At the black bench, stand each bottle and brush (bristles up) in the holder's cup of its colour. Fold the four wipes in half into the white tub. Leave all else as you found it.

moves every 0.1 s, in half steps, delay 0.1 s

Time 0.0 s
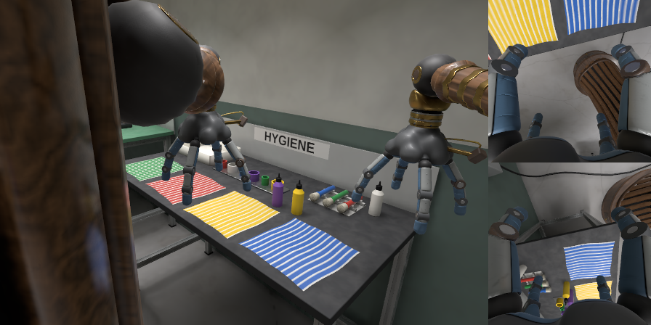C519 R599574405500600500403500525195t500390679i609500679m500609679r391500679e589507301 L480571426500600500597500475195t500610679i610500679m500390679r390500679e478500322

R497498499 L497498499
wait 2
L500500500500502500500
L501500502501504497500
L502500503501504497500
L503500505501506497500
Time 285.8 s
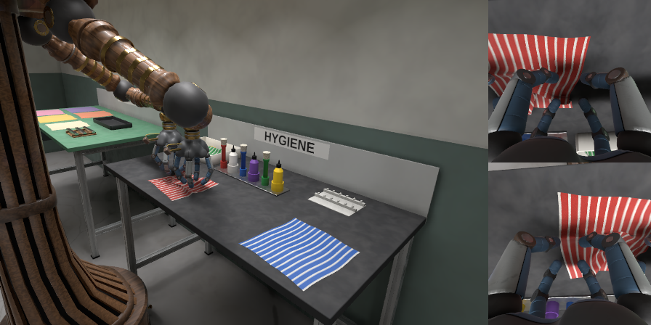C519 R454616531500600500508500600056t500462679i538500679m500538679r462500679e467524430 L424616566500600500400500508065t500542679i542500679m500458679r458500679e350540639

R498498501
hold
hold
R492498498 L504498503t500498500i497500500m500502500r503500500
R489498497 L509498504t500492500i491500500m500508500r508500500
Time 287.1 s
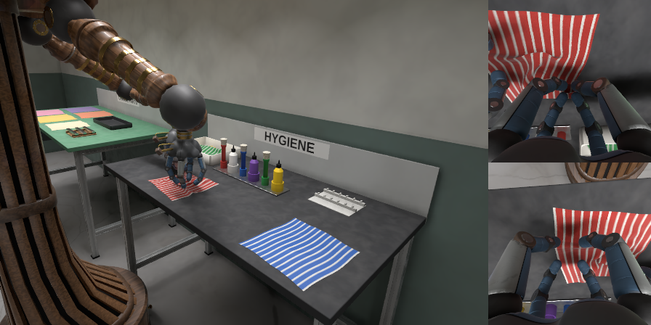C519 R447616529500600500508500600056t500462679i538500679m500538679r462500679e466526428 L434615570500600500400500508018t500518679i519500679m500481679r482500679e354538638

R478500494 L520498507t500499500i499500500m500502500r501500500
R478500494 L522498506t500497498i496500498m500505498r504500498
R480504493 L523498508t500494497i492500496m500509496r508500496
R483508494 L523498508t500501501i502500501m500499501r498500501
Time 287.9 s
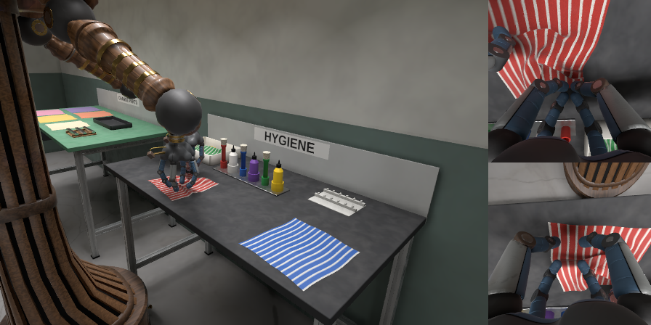C519 R440619527500600500508500600056t500462679i538500679m500538679r462500679e464528427 L443617573500600500400500508013t500516679i516500678m500484679r484500678e360536635

R497518499 L503520501
R497514499 L500518500
R497512499 L497516499e503500496
R498510501 L497514499
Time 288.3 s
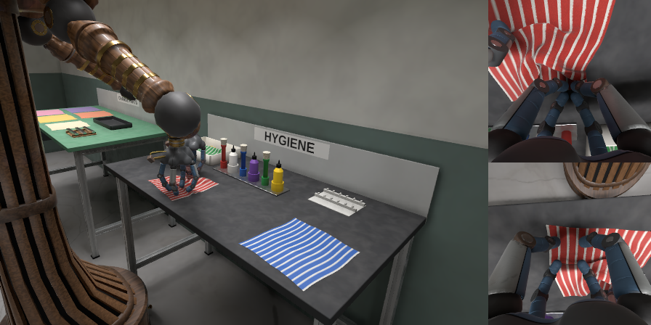C519 R440623526499600500508500600056t500462679i538500679m500538679r462500679e463530427 L445621573500600500400500508014t500517679i517500679m500484679r483500678e360537633

R498508501 L497512499
R497508499 L497510499
R497504499 L497506499
R497504499 L497504499
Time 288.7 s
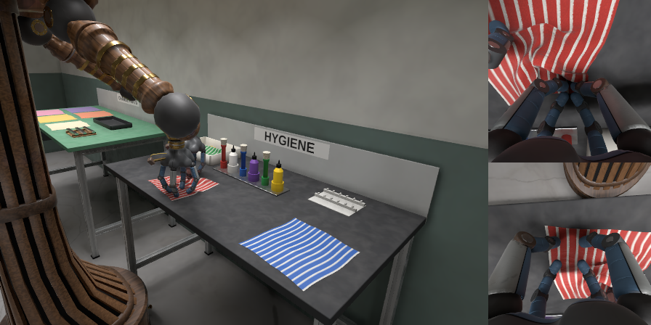C519 R440625527500600500508500600056t500462678i538500679m500538679r462500679e462530428 L445625573500600500400500508014t500517679i517500679m500484679r483500678e361538633

hold
Lm501499500
Rm501500500
Rt500500501i500499500r501500500 Lr500500501
hold
L499502503m500499501
L502502503
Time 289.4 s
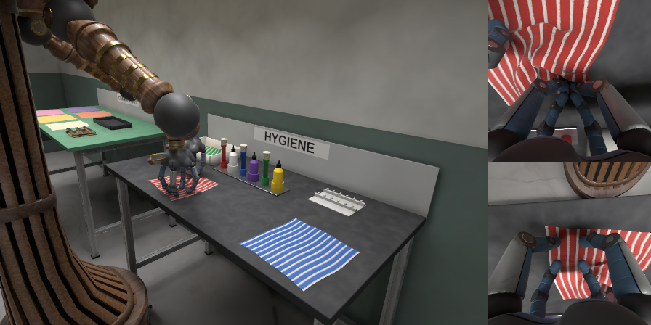C519 R440625526500600500508500600056t500463679i538500679m500538679r462500679e462530428 L445625573500600500400500508014t500517679i517500679m500483678r484500679e361538632

L504502507r498499501
L506502510m499499501
L509500516r497498501
L511500519m499498501
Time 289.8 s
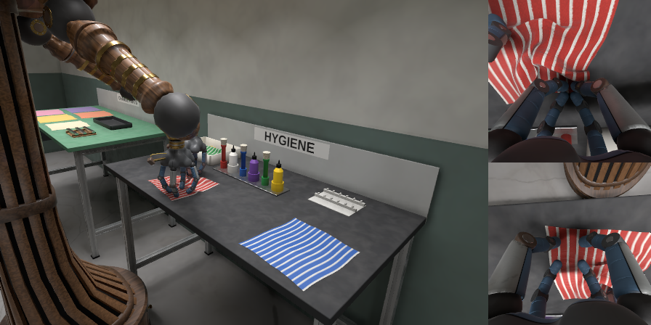C519 R440625526500600500508500600056t500463679i538500679m500538679r462501679e462530428 L446625575500600500400500508013t500517679i517500679m501484678r485501678e361538632

Rm500499500r501499500 L511502519r497499502
Rt500499500 L510500517r496499501
Rr501499501 L512500518m498497502r496499502
Rr501498501 L512500518t500499500r496499502
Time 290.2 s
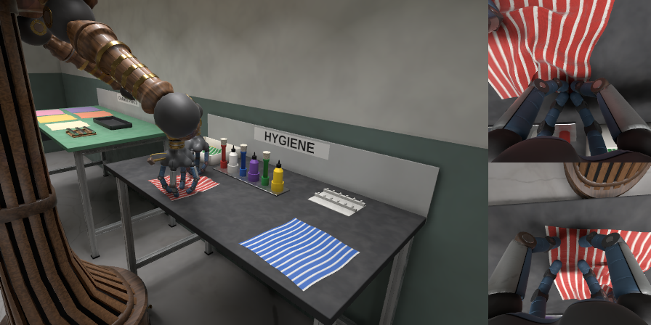C519 R440625527500600500508500600056t500463679i538500679m500538679r462500679e462530428 L449625578500600500400500508013t500517679i517500679m501484678r484500678e361537633

L512500518r496499502
L511502519m498496501
L511502519e508490502
L511500519t500501499
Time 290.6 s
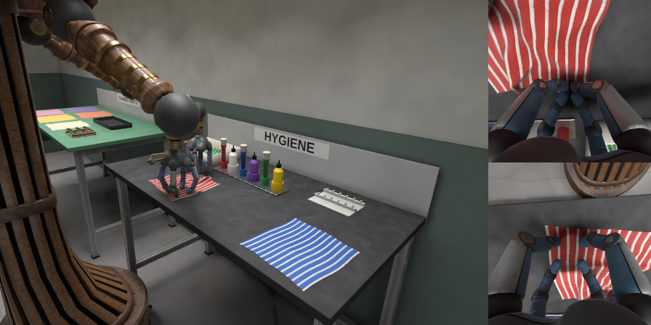C519 R440625527500600500508500600056t500462679i538500679m500537679r463500679e462530428 L452625582500600500400500508012t500516679i517500679m501484678r484500678e362536632

Ri499500500 L511500517t500501500m498496502
Rr500499500 L507500512m498497502
L505500509r495499502
Ri499501500 L502502508
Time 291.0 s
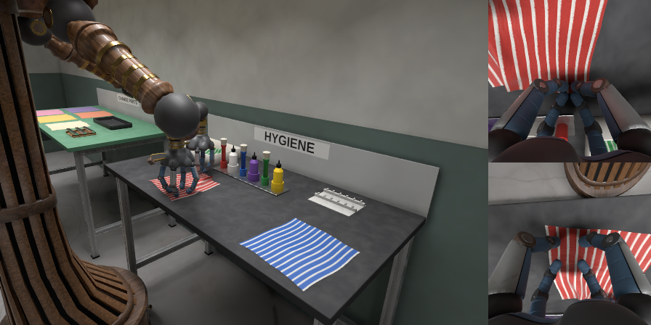C519 R440625527500600500508500600056t500462679i538499679m500537679r462500679e462531428 L454625585500600500400500508014t500517679i517500679m500483679r484500678e363534633

L501502506m498497502
Lr496499503
Rt500499501 Lm497496502
hold
Lr495499502
hold
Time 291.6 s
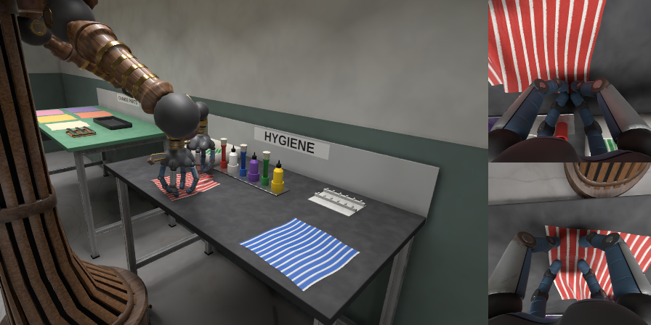C519 R440625527500600500508500600055t500462679i538500679m500537679r462500679e462531428 L454625585500600500400500508014t500517679i517500679m500483679r484500679e364534633

hold
R500494500
R503482501 Lm498496501
R512468505
R524462510500498500500t500501499i501500500r500501500 Lm499495502
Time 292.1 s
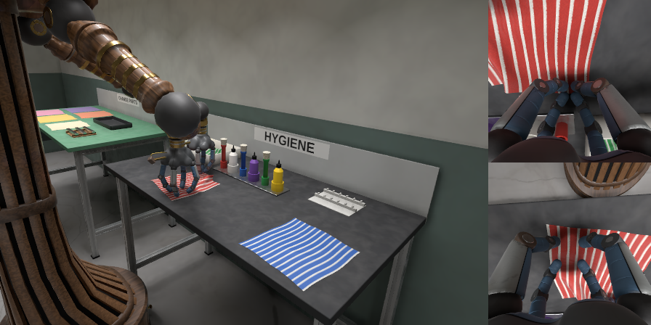C519 R440623527500600500508500600056t500462680i537500679m500537679r462499679e463530428 L455625585500600500400500508014t500517679i517500679m499484679r484500679e364534633

R535474517m500501500 Lm499496502
R542488522500498500500
R548496524 Lr494499503
R548498524502498499500 Lm500497502
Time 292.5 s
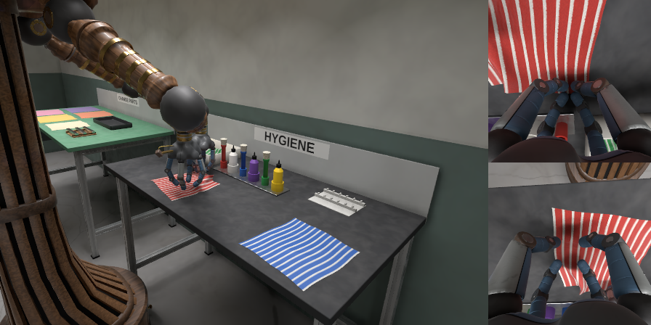C519 R448618530499600500507500600056t500463679i538500679m500538679r462500679e466526430 L455625585500600500400500508015t500517679i517500679m499483679r484500679e364534633

R545498523502496499500
R545496523
R548496524499498498500
R548498524499496498500
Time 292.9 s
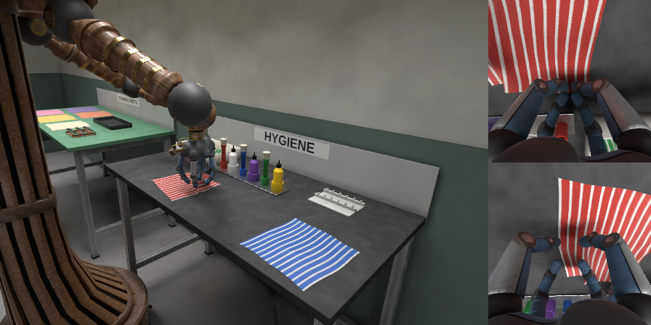C519 R459617535499600500505500600056t500463679i538500679m500538679r462500679e470524434 L455625585500600500400500508015t500517679i517500679m499483679r483500679e364534633

R545500523 Lm501497502
R543502524502498499500
R533514518e510498522
R523524512 L497502502
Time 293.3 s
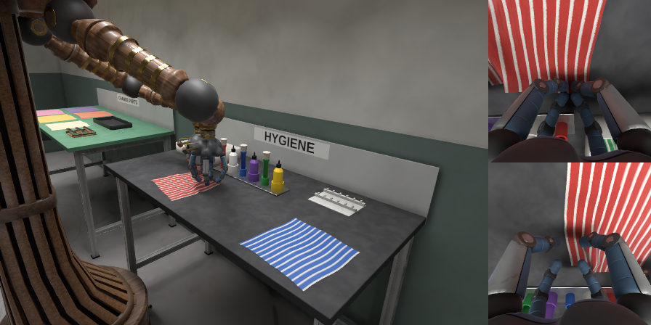C519 R468618540499600500503500600056t500463679i538500679m500538679r462500679e473523439 L455625585500600500400500508014t500517679i517500679m499483679r483500679e364534633

R511526508
R503524505
R500520504 Lm501496501
R501514502 Lr495499502
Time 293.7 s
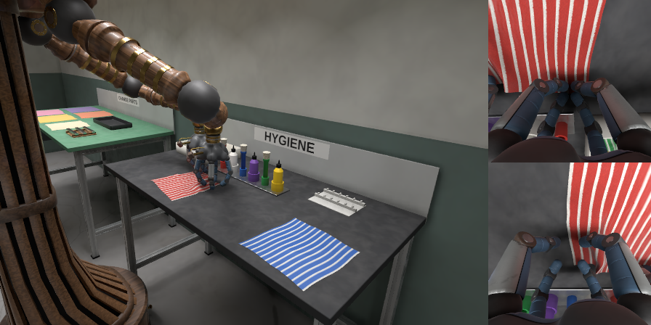C519 R473624543499600500502500600056t500463679i538500679m500538679r462500679e473524442 L455625585500600500400500508014t500517679i517500679m500483679r483500679e363534633

hold
hold
Ri499500500m499500501
R501504497 Lm501498501
R502504495498502501500m498501501r499501500 Lr495500502
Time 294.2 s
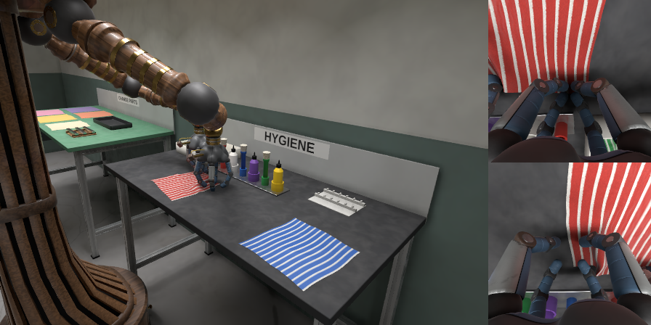C519 R474625543500600501502499600055t500463679i538500679m501537678r463500679e473525442 L454625585500600500400500508015t500517679i517500679m500482679r483499679e363534633

R504504491497508499500
R507504487499512498500
R507504484499512498500 Lm500499501
R509504483497512499500m494498500
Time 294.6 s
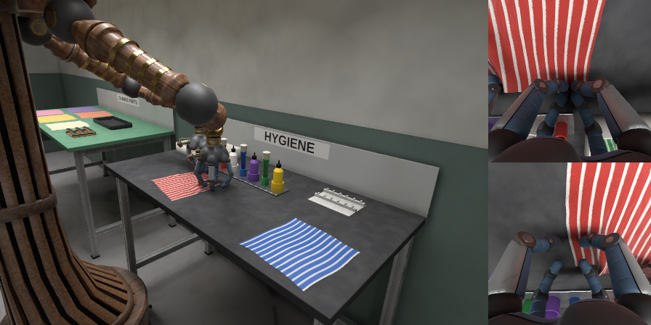C519 R474625542500600502507499600057t500463679i538500679m504540679r462500679e472526441 L454625585500600500400500508015t500517679i517500679m500482679r483499679e363534633

R509504483496514500500m493497500
R509504483496514500500m492497500 Lr496501502
R509504483497514499500m491496500
R509504483497514499500m491496500
